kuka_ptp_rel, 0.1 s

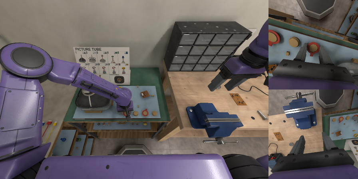R joints 155 83 58 122 -3 -151 102, 351 -348 1098, 0 0 -100, -3 100 0, 60. L joints 118 11 43 116 -63 -51 105, 378 50 780, 0 0 -100, -9 100 0, 42. Torso joints 695. Base. Camera 123 -1 1401, 58 -1 -81, -1 -100 0

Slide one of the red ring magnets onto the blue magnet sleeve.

R: PTP_REL {A1 0.04, A2 -0.11, A3 0.01, A4 -0.07, A5 0.09, A6 -0.01, A7 0.03}
L: PTP_REL {A1 1.60, A2 3.01, A3 1.62, A4 1.22, A5 2.23, A6 -3.24, A7 -5.36}
L: GRIP(31.7)
